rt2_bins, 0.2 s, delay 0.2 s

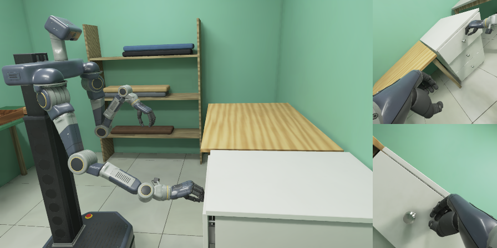R 687 -294 111, 70 13 -71, 70 12 71, 6, tips 15 36 124, 21 58 126, 4 57 125, -13 58 122, -28 60 109. L 382 175 302, 5 -1 -100, -97 25 -5, 31, tips 15 -24 124, 21 -70 125, 4 -70 125, -13 -71 122, -28 -73 109. Base. Camera 687 -1230 747, -4 95 -30, 100 3 -4

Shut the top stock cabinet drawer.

0 129 128 128 128 128 128 236 128 128 128 128 128 128 128 128 128 128 128 128 128 128 128 128 128 128 128 128 128 173 128 128 128 128 128 128 128 128 128 128 128 128 128 128 128 128 128 128
